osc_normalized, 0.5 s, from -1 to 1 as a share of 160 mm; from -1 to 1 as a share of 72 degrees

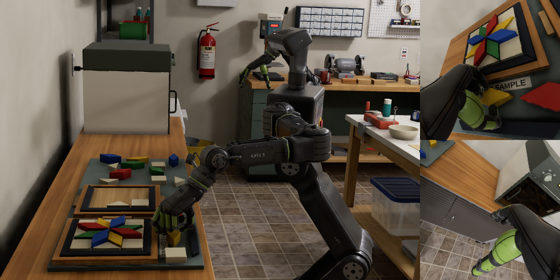R 248 -320 261, -1 0 -100, 97 26 -1, 96, tips 15 -12 123, 21 106 124, 4 106 125, -13 107 122, -28 104 102. L 185 752 29, -1 0 -100, -69 -72 0, 22, tips 17 -22 107, 17 -73 108, 6 -44 74, -10 -40 66, -22 -39 60. Base. Camera -286 1931 615, 30 -92 -25, -95 -32 4

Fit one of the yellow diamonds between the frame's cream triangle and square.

[0.000, 0.000, 0.000, 0.000, 0.000, 0.000, -1.00, 0.000, 0.000, 0.000, 0.000, 0.000, 0.000, 0.000, 0.000, 0.000, 0.000, 0.000, 0.000, 0.000, 0.000, 0.000, 0.001, 0.000, -0.032, 0.000, 0.000, 0.000, 0.66, 0.000, -0.031, 0.000, 0.000, 0.038, 0.000, 0.000, 0.000, 0.000, 0.000, 0.000, 0.000, 0.000, 0.000, 0.000, 0.000, 0.000, 0.000]
